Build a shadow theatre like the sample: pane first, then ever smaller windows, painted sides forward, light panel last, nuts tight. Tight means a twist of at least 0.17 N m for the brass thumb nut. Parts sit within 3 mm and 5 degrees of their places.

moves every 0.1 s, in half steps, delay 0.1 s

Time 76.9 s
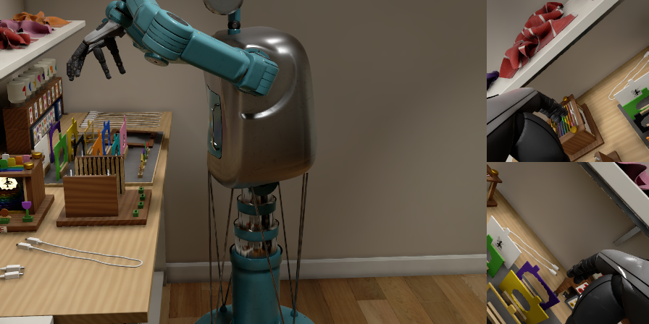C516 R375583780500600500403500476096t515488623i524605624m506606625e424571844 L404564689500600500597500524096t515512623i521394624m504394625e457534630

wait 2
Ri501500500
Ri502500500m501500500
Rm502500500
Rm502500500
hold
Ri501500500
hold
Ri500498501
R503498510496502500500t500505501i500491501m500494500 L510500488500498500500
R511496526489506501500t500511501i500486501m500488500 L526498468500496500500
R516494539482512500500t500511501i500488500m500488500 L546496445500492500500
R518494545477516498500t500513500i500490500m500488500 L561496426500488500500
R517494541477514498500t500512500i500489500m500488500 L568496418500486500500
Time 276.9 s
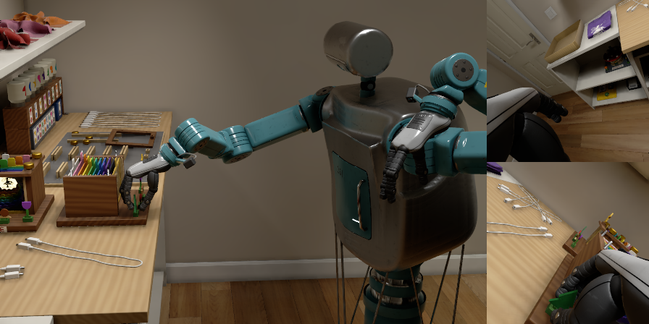C516 R434639634480597487403479491013t515532625i524561626m506561625e493621708 L574590532500600500573500569096t515512623i521394624m504394625e655579550

R499498503482498500500e501510524
R501488502485498501500
R501472502489498501500
R500444500493498499500
R500420500
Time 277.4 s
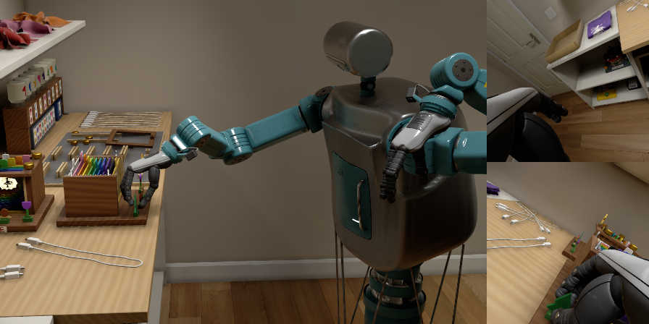C516 R434634634480595474403477492013t515532625i524561626m506561625e493621712 L574590532500600500573500569096t515512623i521394624m504394625e655579550

R500410500500500500500
R500414500
R500432500
R500454500e493468495
R500478500
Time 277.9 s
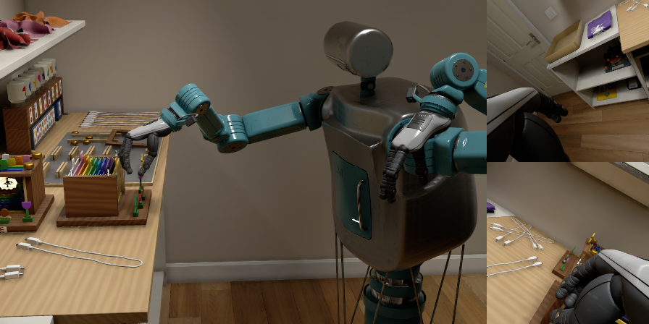C516 R434614634480594473403477492013t515532625i524561626m506561625e490610708 L574590532500600500573500569096t515512623i521394624m504394625e655579550

hold
hold
R500500500
Rt500496501i500507501m500497497
Rt499482502i498521502m499486485
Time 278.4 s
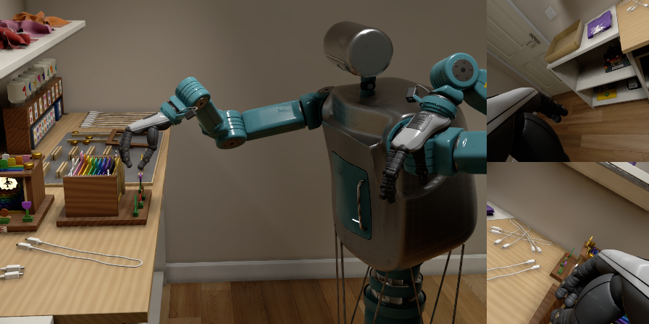C516 R434612634480594474403477493013t515532625i524561626m506560625e489610708 L574590532500600500573500569096t515512623i521394624m504394625e655579550

Rt499467501i496534501m499482467
Rt500464498i493536497m500489459
Rt501471496i494525495m501498467
Ri495512496m501501482
Rm501500493
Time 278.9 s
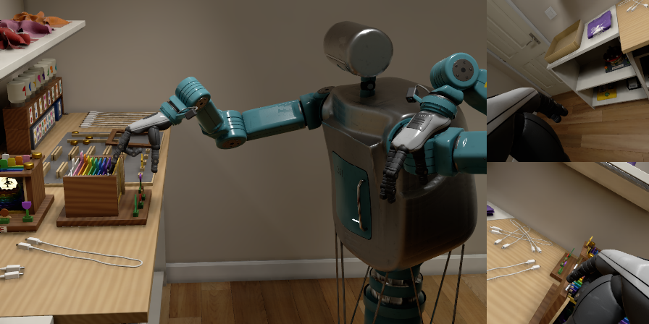C516 R434612634480594474403477493069t515490624i517604624m506544577e489610708 L574590532500600500573500569096t515512623i521394624m504394625e655579550

Rm500499497
hold
hold
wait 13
R502502508503492501500t500508501i500490502
R504502516504482500500t500513501i500485501
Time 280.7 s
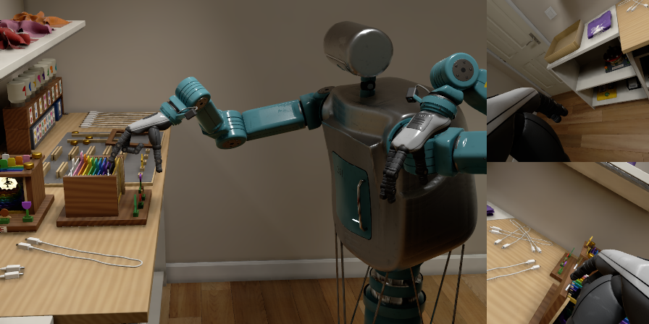C516 R434612634480594474403477492071t515488623i515605624m506543574e489610709 L574590532500600500573500569096t515512623i521394624m504394625e655579550

R503504523507472501500t500515500i500483496
R504504525507464501500t500512495i500487489
R505504527509462500500t500512488i501488483
R504504525510462502500t500512484i501490488
R505504522510462502500t500510487i500497493
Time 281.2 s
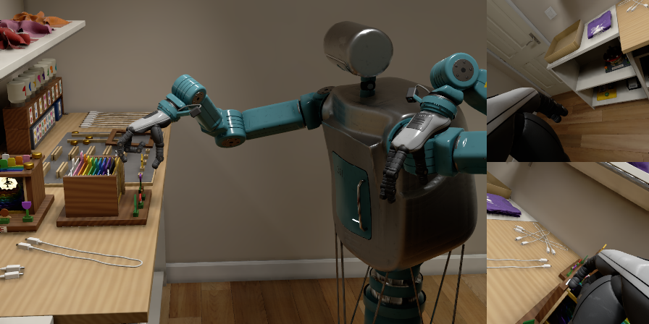C516 R436613641487596476410478463036t516510617i516579611m506543574e489611719 L574590532500600500573500569096t515512623i521394624m504394625e655579550

R504504521509462500500t500505493i500497499
R504502521509462500500t500503497i500498499
R504504521510462502500i500499500
R503504519508460503500t500504499i500498499m500500499
R503504519509462500500t500501500i500499500m500501500
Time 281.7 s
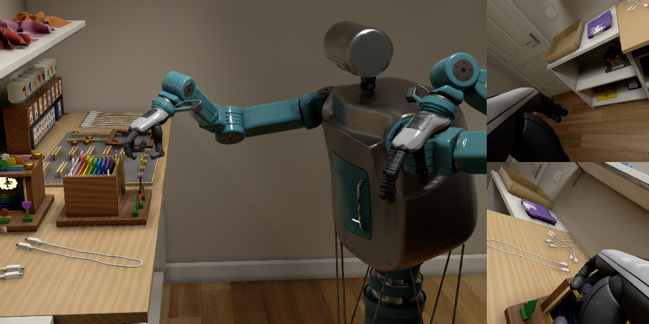C516 R437614647494598481432482429025t516519606i516575608m506543574e490610725 L574590532500600500573500569096t515512623i521394624m504394625e655579550

R504502521509462500500t500501500i500498500
R506502520510462502500i500500501m500500501
R506504520510462502500
R506504520510462502500i500501500
R503504519510462502500
